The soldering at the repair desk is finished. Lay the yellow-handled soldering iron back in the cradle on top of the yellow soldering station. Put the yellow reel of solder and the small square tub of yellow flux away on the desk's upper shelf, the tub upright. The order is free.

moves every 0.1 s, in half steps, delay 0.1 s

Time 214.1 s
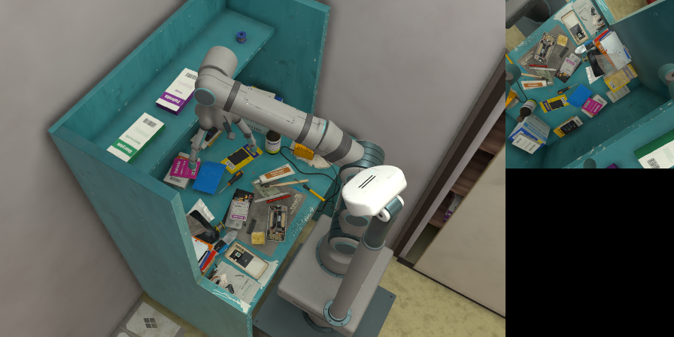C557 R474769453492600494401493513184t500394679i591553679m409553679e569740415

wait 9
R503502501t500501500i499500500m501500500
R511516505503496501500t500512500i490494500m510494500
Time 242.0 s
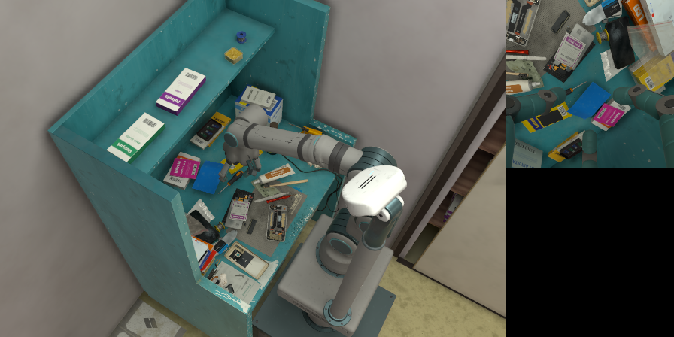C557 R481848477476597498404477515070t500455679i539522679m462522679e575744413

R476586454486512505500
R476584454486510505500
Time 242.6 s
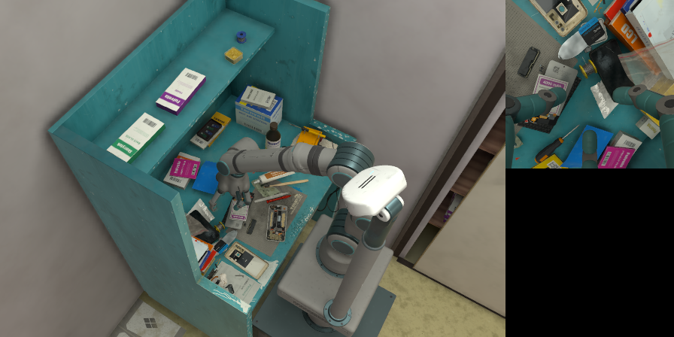C557 R473877461473595487407478531070t500455679i539522679m462522679e562748419

R485554471491508501500
R488536479494504502500
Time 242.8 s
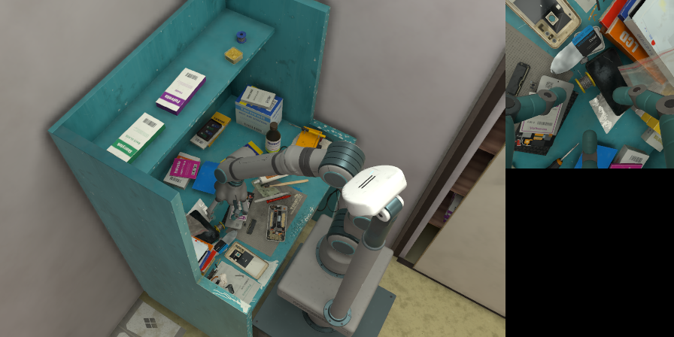C557 R470887456472595483409480536070t500455679i539522679m462522679e555750422

R493520490497502502500
R498506497
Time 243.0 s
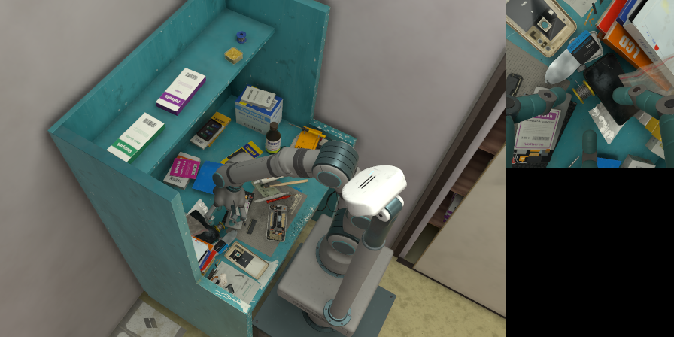C557 R469890454472594482410480538070t500455679i539522679m462522679e553751422

hold
R500498500
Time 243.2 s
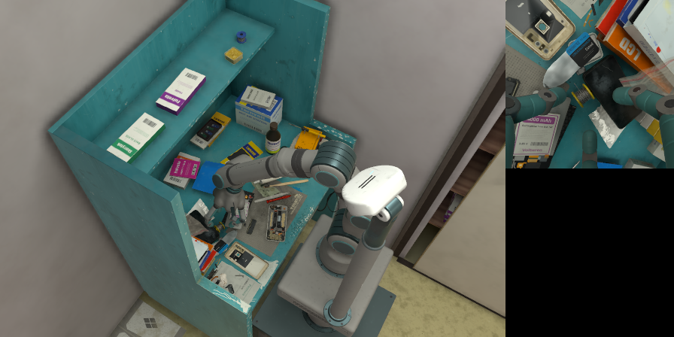C557 R469891454471594482410479538070t500455679i539522679m462522679e553751422

hold
R499508498t500506500i495497500m505497500
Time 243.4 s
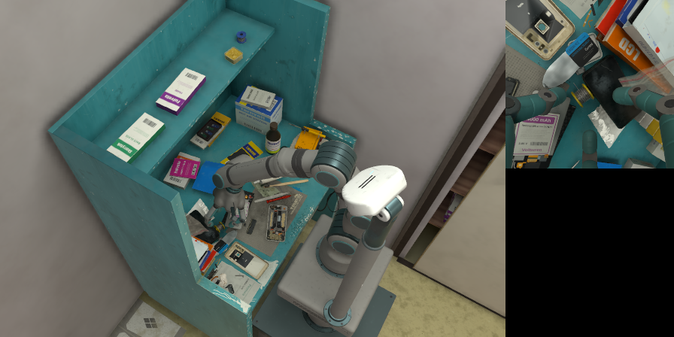C557 R469891453471594482410479538070t500455679i539522679m462522679e553751422

R495520496500498500500
R491530494500496500500t500506500i495497500m505497500
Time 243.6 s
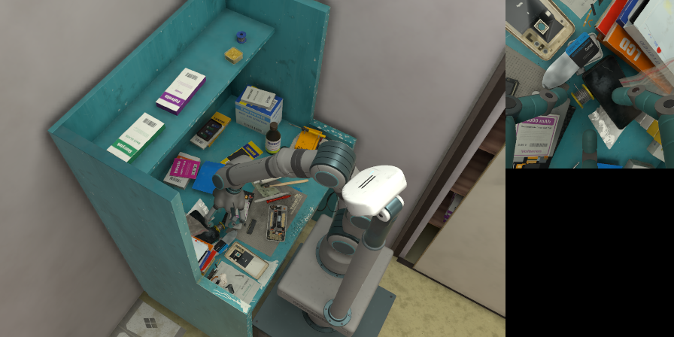C557 R468893453471594482410479537061t500460679i535520679m465520679e551752423

R491536494t500502499i497498499m502499499
R490536492500498500500t500506498i493496498m506497498
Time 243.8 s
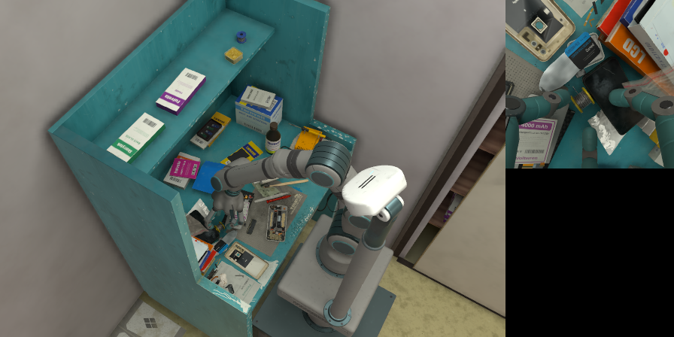C557 R467897452471594481409480536057t500462679i533519679m467519679e548754424

R490534492t500503499i497498499m502499499
R491530494t500505499i495497498m505497498
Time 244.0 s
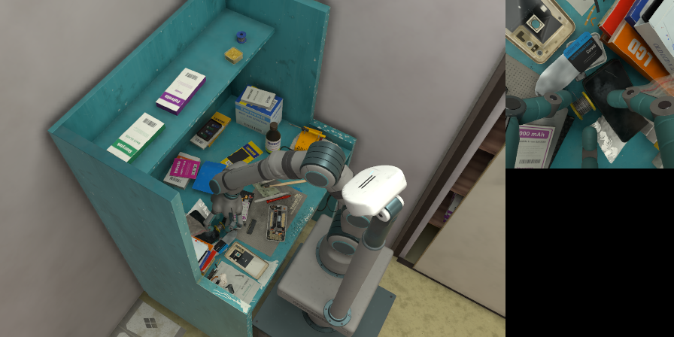C557 R466900452472594481409480536051t500464678i530517678m469518678e547754425

R492528496t500498501i501501501m498501501
R493518497t500498501i502501501m498501501
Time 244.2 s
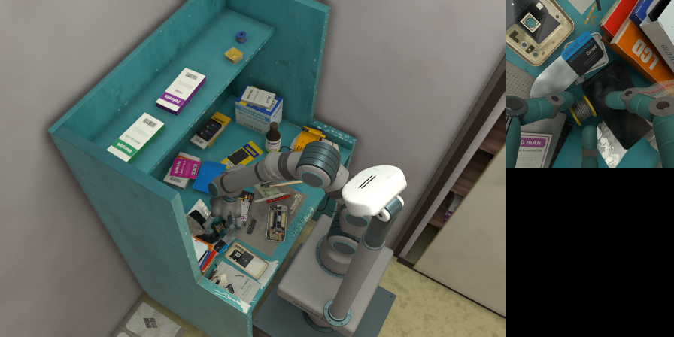C557 R465904451472594481409480536047t500466678i529517677m471517677e543757426

Rm498501502
hold
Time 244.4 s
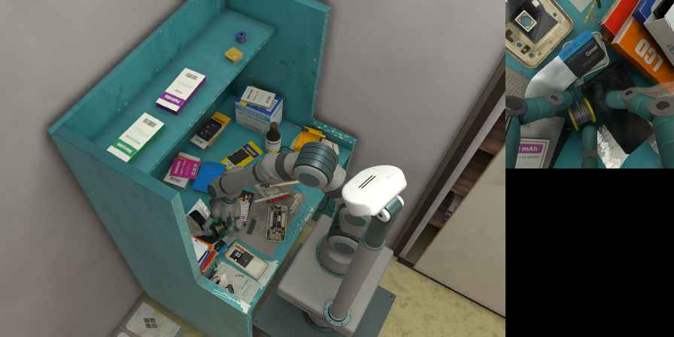C557 R465905451472594481409480536052t500464679i530518678m469518678e542757426

hold
hold
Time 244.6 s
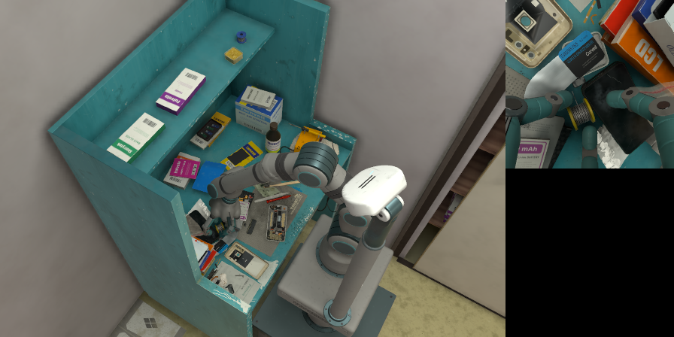C557 R465905451472594481409480536052t500464679i531518679m469518679e542757426

Rt500511500i490494500m510494500
Rm511494500
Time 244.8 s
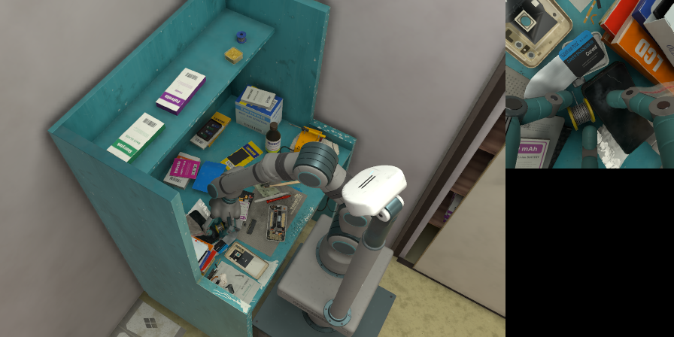C557 R465905451472594481409480536051t500464679i531518679m469518679e542757426

Rt500512500i490494500m511493499
Rt500501500m502498499
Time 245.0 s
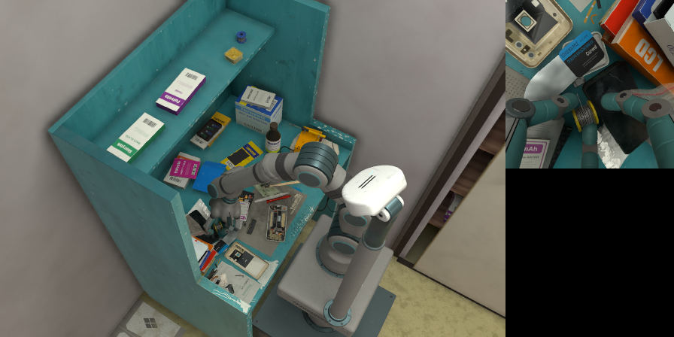C557 R465905451472594481409480536035t500472679i523513679m476515680e542757426

Rt500506498i495497498m507495497
Rt500510496i493496496m512492494
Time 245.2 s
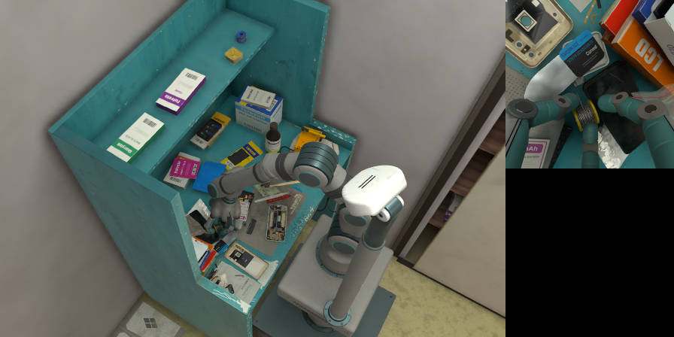C557 R465905451472594481409480536031t500473680i519511678m477515680e542757426

R500498500
R500496500
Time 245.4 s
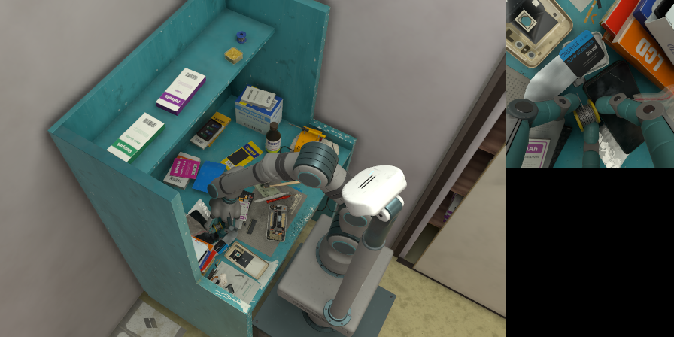C557 R465905451472594481409480536027t500474679i516509677m479516680e542757426

R500482500
R500462500
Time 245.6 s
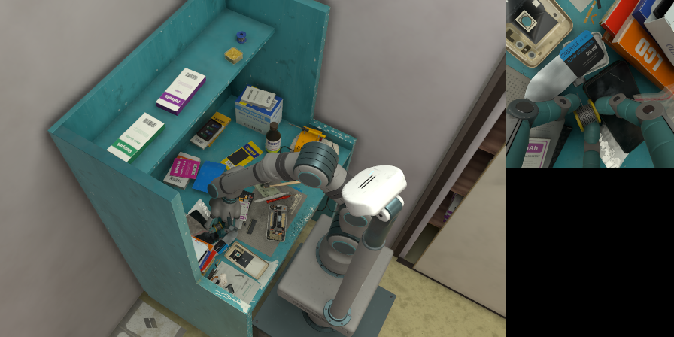C557 R465903451471594481409479536027t500475679i516509676m479516680e543756426

R501440502
R503424505500504500500
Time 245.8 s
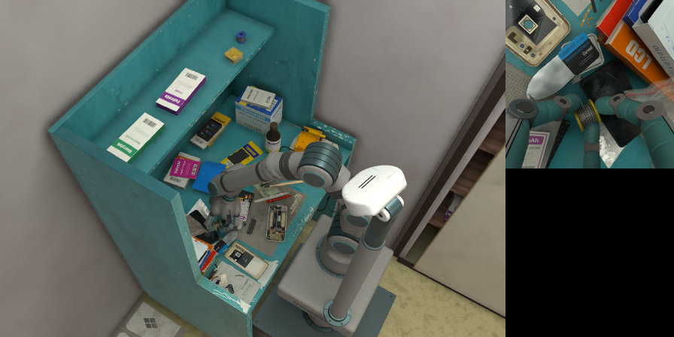C557 R465899451471594481409479536027t500475679i516509676m479516680e545755425

R506412513500510500500
R514406524500516500500
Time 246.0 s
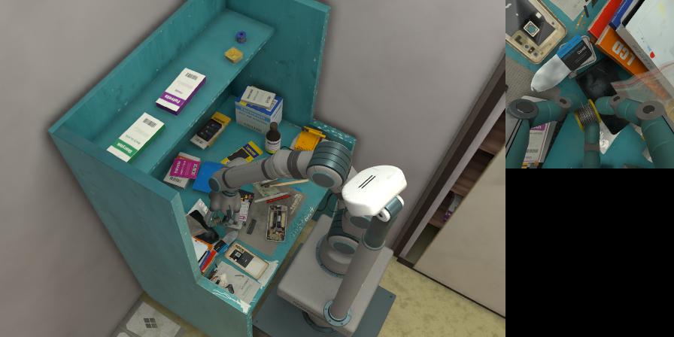C557 R466887452470594483410479539027t500475679i516509676m479516680e554750421

R519402535499520498500
R522404543499524498500
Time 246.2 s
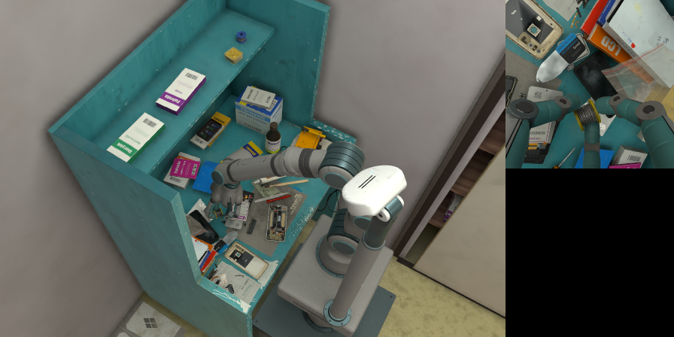C557 R468876456469594485414479546027t500475679i516509676m479516680e561748419

R524404546500528500500
R526406545502528499500
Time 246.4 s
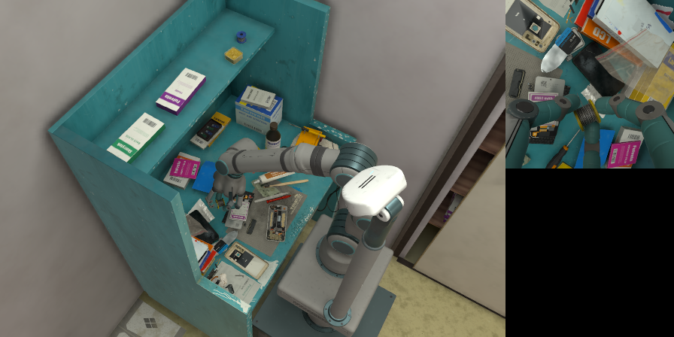C557 R471866461467594488419479555027t500475679i516509676m479516680e568746416

R523404545501528497500
R523404545499528498500
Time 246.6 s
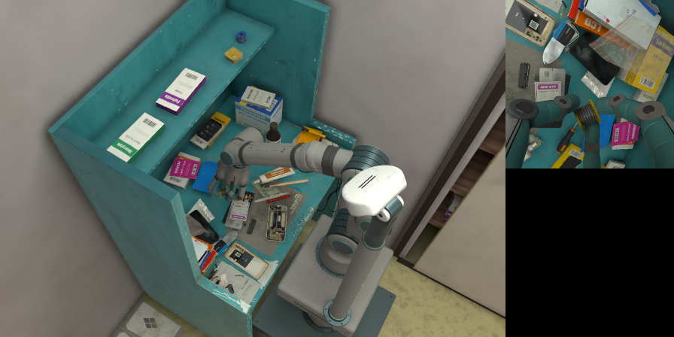C557 R473858465466594491424479561027t500475679i516509676m479516680e572745415

R524404546500528500500
R524406546500530500500
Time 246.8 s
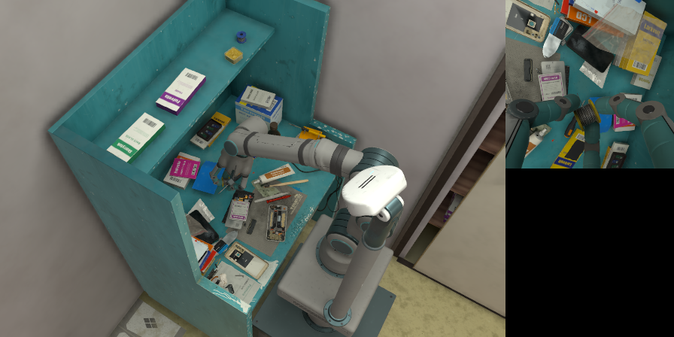C557 R476844472465594495433479571027t500475679i516509676m479516680e579744411

R522404546499530498500
R523406547501528497500
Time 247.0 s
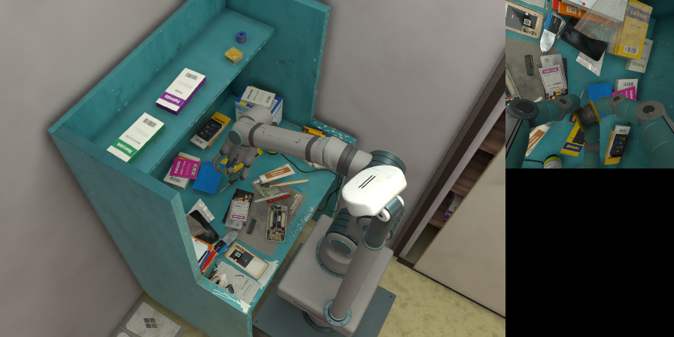C557 R479834477465594499442479578027t500475679i516509676m479516680e581744409

R524406546502528499500
R523406545500528500500
